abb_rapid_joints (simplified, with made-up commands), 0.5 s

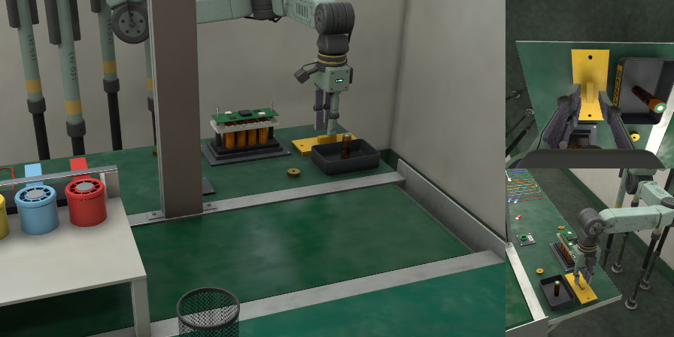R joints -52 98 87 79 82 94 86, 808 116 54, 0 0 -100, 91 -42 0, 30. Torso joints 546. Camera 1673 -971 633, -64 63 -45, 70 72 1
MoveAbsJ [-51.6,98.3,87.2,79.5,82.3,94.0,86.3], v10, fine, tool0;
g_MoveTo 30.1;
Set_torso [546.4];

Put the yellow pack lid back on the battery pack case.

MoveAbsJ [-51.9,96.8,88.5,80.4,83.5,92.4,85.9], v50, fine, tool0;
